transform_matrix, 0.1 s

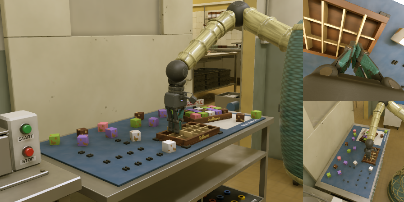R 607 -19 58, 5 -1 -100, 16 99 0, 3. Camera -27 1115 427, 54 -82 -19, -84 -55 -2
matrix: -0.986 0.160 0.046 0.607 0.160 0.987 -0.011 -0.019 -0.048 -0.003 -0.999 0.058; gripper: 0.003

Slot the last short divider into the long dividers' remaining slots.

matrix: -0.987 0.160 0.015 0.608 0.160 0.987 -0.003 -0.020 -0.015 0.000 -1.000 0.048; gripper: 0.000
